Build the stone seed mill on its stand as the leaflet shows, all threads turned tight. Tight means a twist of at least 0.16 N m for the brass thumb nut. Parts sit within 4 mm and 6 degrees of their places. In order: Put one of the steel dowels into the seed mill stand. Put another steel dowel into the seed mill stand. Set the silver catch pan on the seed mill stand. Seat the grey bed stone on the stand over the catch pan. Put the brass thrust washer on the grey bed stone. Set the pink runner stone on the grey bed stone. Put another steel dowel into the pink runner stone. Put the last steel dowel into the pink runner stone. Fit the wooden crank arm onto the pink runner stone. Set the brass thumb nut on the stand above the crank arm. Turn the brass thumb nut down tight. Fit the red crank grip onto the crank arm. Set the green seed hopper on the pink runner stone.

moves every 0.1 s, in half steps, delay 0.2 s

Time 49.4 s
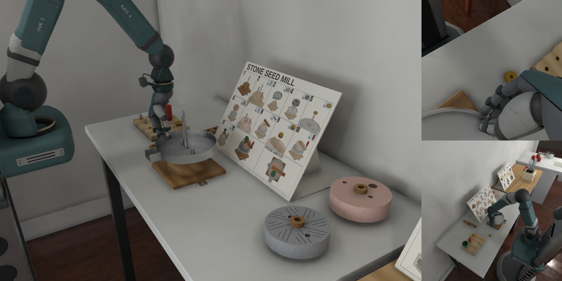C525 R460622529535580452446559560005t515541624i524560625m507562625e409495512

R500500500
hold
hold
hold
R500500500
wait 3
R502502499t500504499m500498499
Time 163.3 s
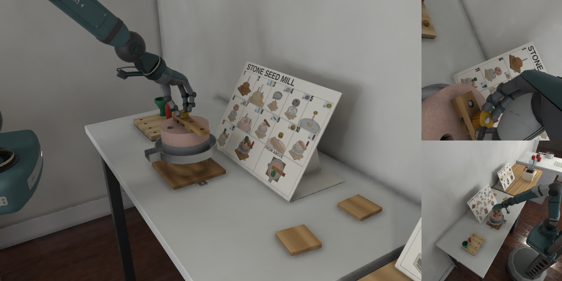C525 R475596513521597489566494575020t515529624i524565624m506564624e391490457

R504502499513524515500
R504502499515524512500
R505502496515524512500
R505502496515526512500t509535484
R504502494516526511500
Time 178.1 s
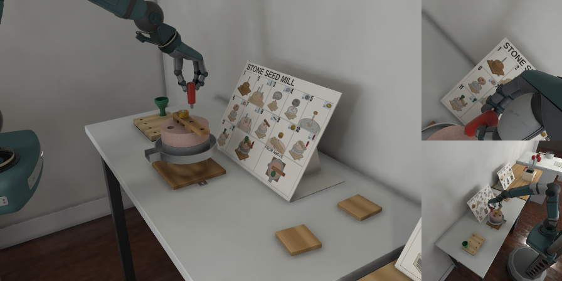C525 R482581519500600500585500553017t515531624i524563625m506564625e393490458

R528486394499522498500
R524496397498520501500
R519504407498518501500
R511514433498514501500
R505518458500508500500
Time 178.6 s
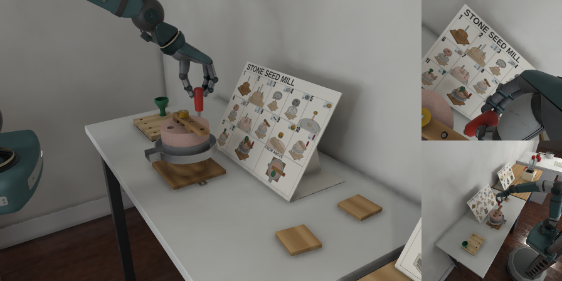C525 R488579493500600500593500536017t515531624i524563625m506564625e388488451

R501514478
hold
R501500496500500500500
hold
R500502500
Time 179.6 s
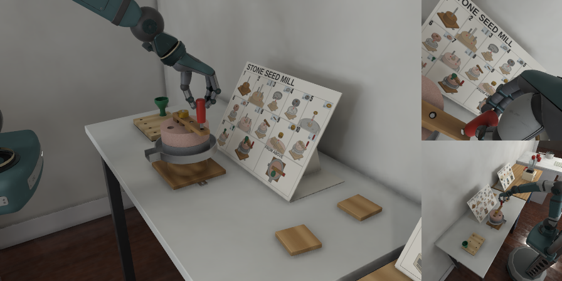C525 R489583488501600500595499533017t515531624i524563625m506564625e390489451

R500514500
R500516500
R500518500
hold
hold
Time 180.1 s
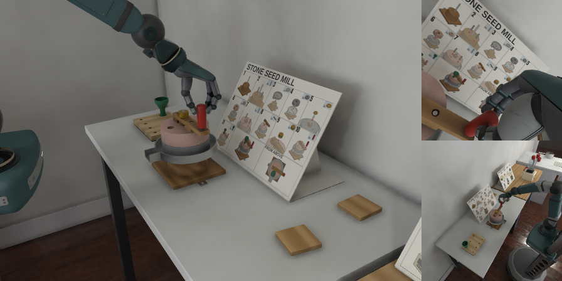C525 R489587488501600500595499533017t515531624i524563625m506564625e392489451

hold
R500500500t502511497i499494499m500494498
Rt500504499i500498499m500498499
Rt500499500i500501500m500501500
Rt500497500i500503500m500503500
Rt500495500i500505500m500505500
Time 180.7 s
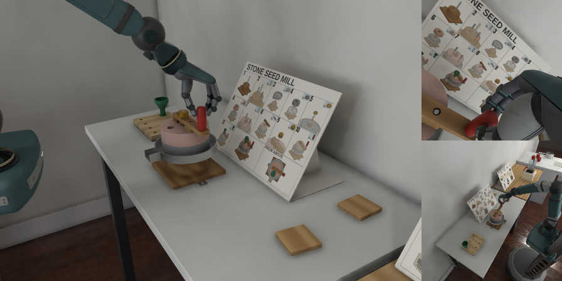C525 R489588488501600500595499533019t515530624i524564625m506564625e392489451

Rt500491500i500509500m500509500
Ri500507500m500507500
Rt500495500
hold
hold
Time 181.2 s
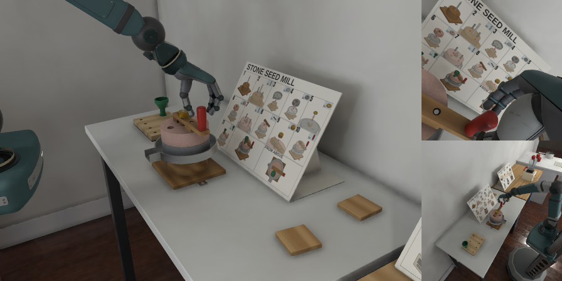C525 R489588488501600500595499533037t515521624i524573625m506573625e392489451

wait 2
R500480500
R499460503t500493500i500507500m500507500
R489448525500494500500t500483500i500517500m500516500
R482450553500486500500
R474470578500482500500t500489500m500510500
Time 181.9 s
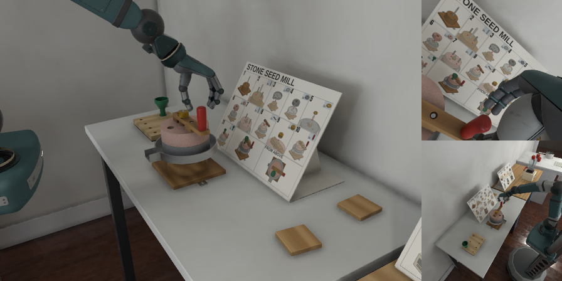C525 R488581490501600500594499534050t515515624i524579625m506580625e388488450

R467494597500478500500
R463510605500476500500
R462514608500476500500
R460518608501478502500
R460520608501478502500
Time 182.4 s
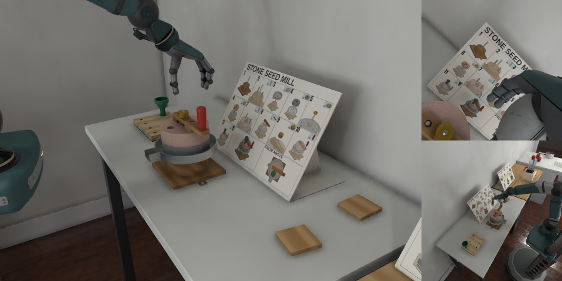C525 R480579514501600500585499552071t515504624i524589625m507589625e389489455

R460522608502478499500
R460524606502478499500
R460526606502480499500
R462526606502480499500
R462526606500480500500
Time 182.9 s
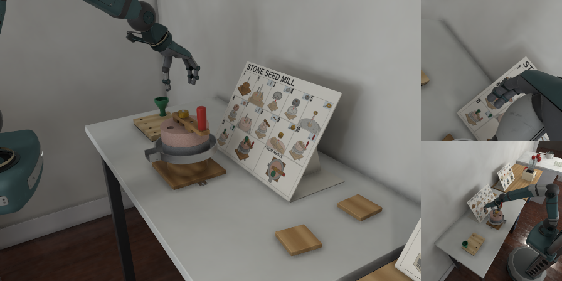C525 R471584542501600500573500568071t515504624i524590625m507589625e394492466

R461528604501482502500
R461530604503484501500
R461530604502484499500
R461530604502484499500
R462530601502484499500
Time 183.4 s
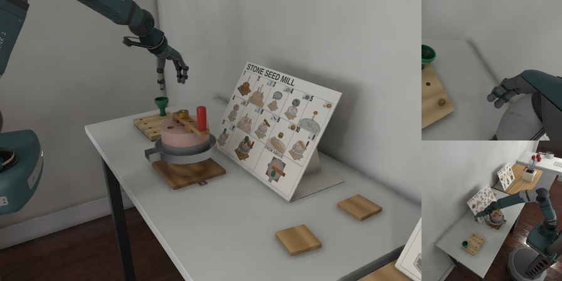C525 R461592569500600500560500580071t515504624i524590625m507590625e399500481

R462532601500486500500
R462534599500486500500
R463536599502486499500
R463536599502488499500
R466538594502490499500
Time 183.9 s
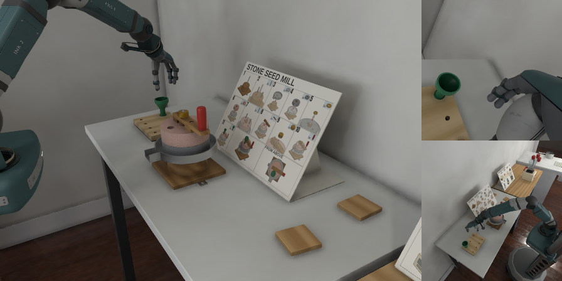C525 R451601596500600499549501587071t515504624i524590625m507590625e401513498

R469538584502490499500
R478534560502494499500
R485526537502496499500
R495514516
R497504505
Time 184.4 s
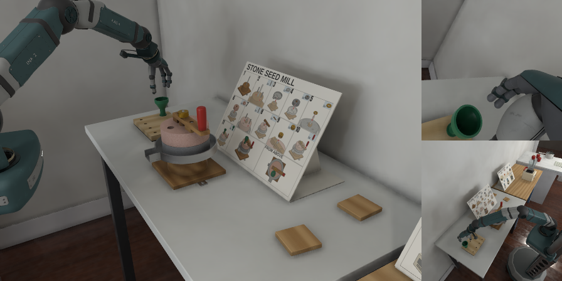C525 R445610615500600500542500591071t515504624i524590625m507590625e401529511

hold
hold
R501512504
R500526506
R501538508
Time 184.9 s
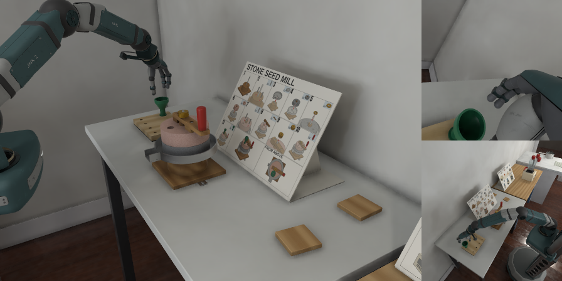C525 R444611616500600500541500591071t515504624i524590625m507590625e401530512

R500542506
R501538502
R500528500500500500500
hold
R500504500
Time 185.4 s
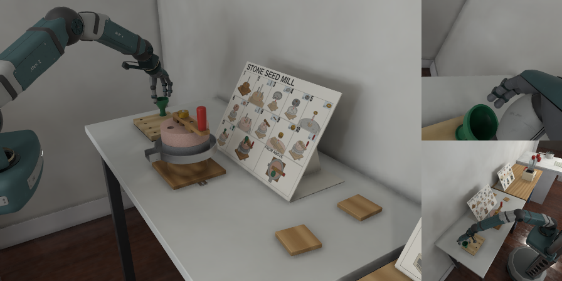C525 R445621617500600500541500591071t515504624i524590625m507590625e402536515

hold
Rt500514500i500487500m500488500
hold
Rt500513500i500488500m500488500
Rt500502500i499500500m500499500
Rt501507500i499498500m500499500
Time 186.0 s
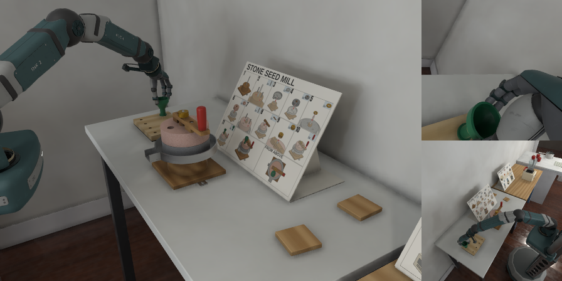C525 R445621617500600500541500591050t515514624i524579625m507579625e402536515

Rt501514499i499495500m500497499
Rt501515498i500494499m500495498
Rt501516497i500490499m500492498
Rm500491498
hold
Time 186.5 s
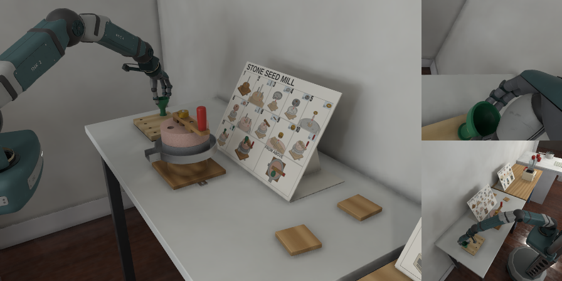C525 R445621617500600500541500591049t515516624i524580625m507580625e402536515

hold
R499482498
R499464496
R497452484
R496450468
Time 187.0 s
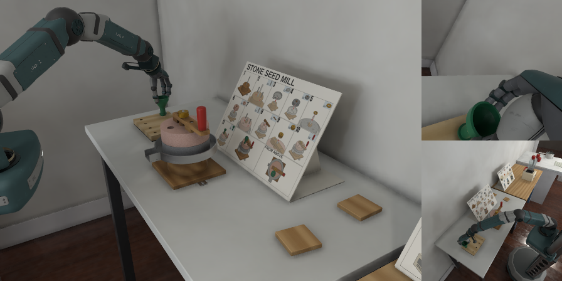C525 R444618617500600500541500591048t515515624i524579625m507578625e402534514

R499446441500504500500
R502446419500506500500
R507448407500508500500
R510454404498508501500
R513458401498510501500
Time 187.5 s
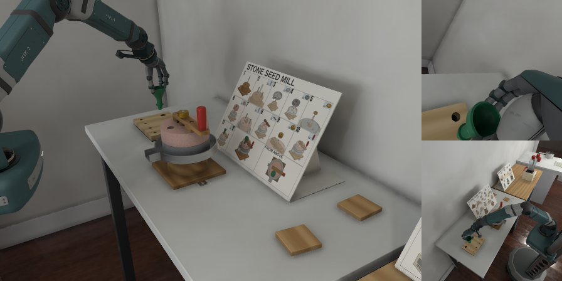C525 R445604601500600501545499589048t515515624i524579625m507578625e399515501

R517460399498510501500
R517462399498512501500
R519464399498512501500
R521468398498514501500
R521468398498514501500
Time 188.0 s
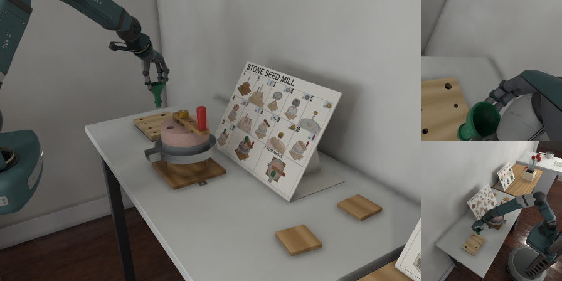C525 R448594574500600501554499584048t515515624i524579625m507578625e394499482

R523468398498514501500
R524470397498516501500
R526474396498518501500
R526474396498518501500
R528476394498520501500
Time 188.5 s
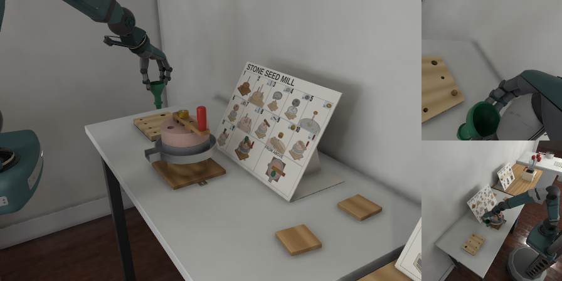C525 R453586547500600501565499576048t515515624i524579625m507578625e387490464

R530478393498520501500
R531480392498522501500
R532486394498524501500
R536494399500524500500
R538504411498522501500
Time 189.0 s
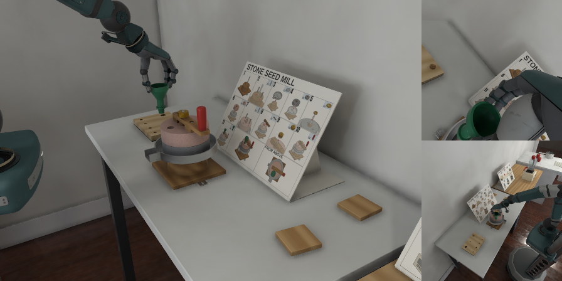C525 R459580520500600501579500562048t515515624i524579625m507578625e378487450

R533516440498514501500
R526522470497508499500
R515516489
hold
hold
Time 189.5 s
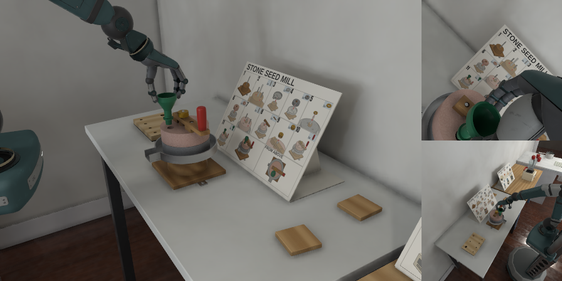C525 R466584508500600500585500552048t515515624i524579625m507578625e378487449

hold
hold
R502502499502502499500
R501504497502504499500
R499506498502504499500
R500506500504504499500
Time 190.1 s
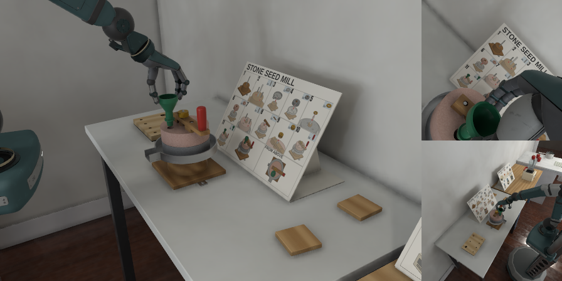C525 R466584507500600501586499552048t515515624i524579625m507578625e379487449

R500506500
R499508498t500516498m500493499
R499512498
R500512500
R500512500
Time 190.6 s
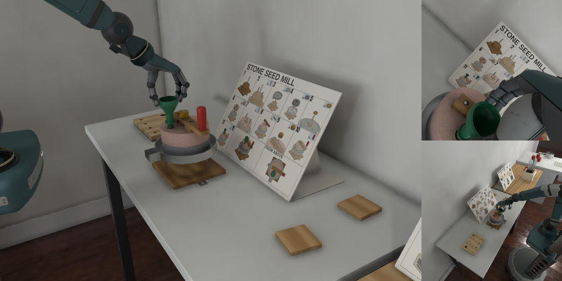C525 R466586507501600503587498550048t515515624i524579625m507579625e379487449

R500512500
R500510500
R500508500t502517498
hold
R500502500
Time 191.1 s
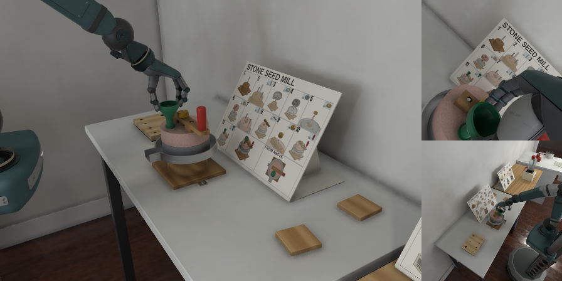C525 R466589507501600503587498550048t514515624i524578625m507579625e381487450

hold
hold
Rt501511498i499494499m500495499
Rt500502500i500499500m500499500
Rt500498500i500502500m500502500
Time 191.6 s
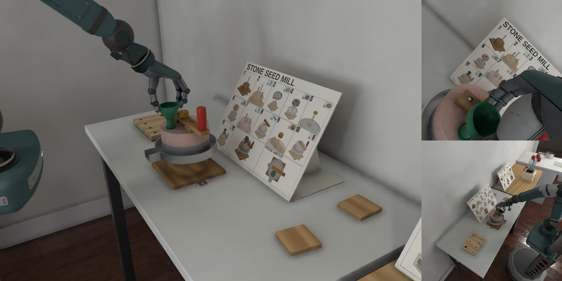C525 R466590507501600503587498550048t515515625i524579625m507579625e381487451

Rt500497500i500504500m500504500
Rt500493500i500507500m500507500
Rt500490500i500509500m500510500
Rt501492500i500506500m500506500
Rt501496500
hold
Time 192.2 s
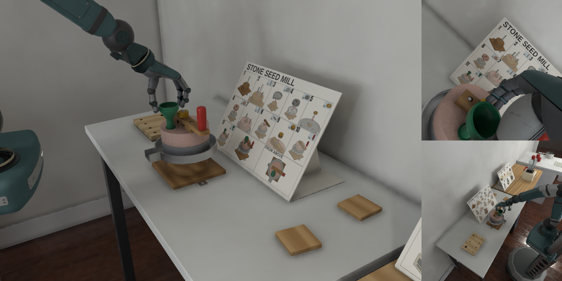C525 R466590507501600503587498550066t514507625i524587626m507588625e381487451

Ri499500500
Rt500501500
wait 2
R500480500t500493500i500507500m499507500
R497458497501502502500
R481438487497502505500
R464430474493500511500
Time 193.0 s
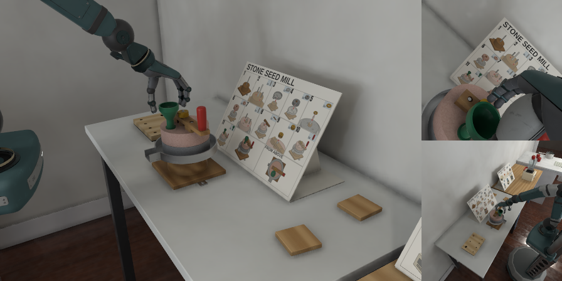C525 R466587507501600503587498550075t515502625i524592626m507592625e379487449

R451430466491500516500
R446438463489500518500
R456456470491500516500
R470470480493500511500
R486486490
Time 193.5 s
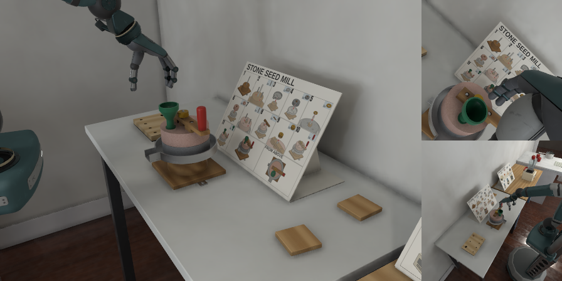C525 R455570499489599496587511549083t515498625i524595626m506596625e365486441

hold
hold
R500500500
hold
hold
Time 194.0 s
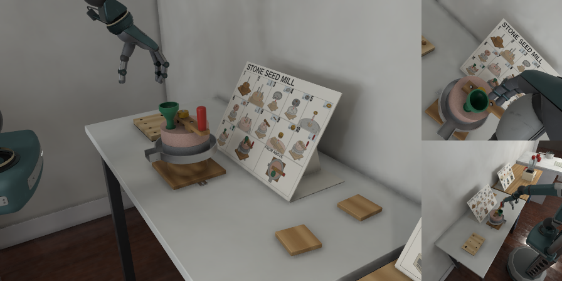C525 R452567497486599494586515548083t515498625i524595626m506596625e363487440

hold
hold
hold
hold
hold
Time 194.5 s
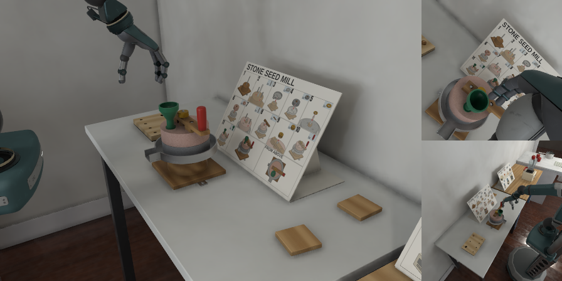C525 R452567497486599494586515548083t515498625i524595626m506596625e363487440

hold
hold
hold
hold
hold
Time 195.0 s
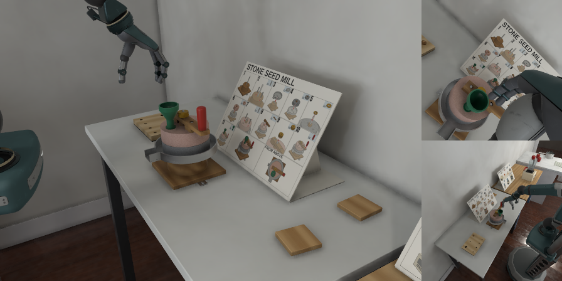C525 R452567497486599494586515548083t515498625i524595626m506596625e363487440

done
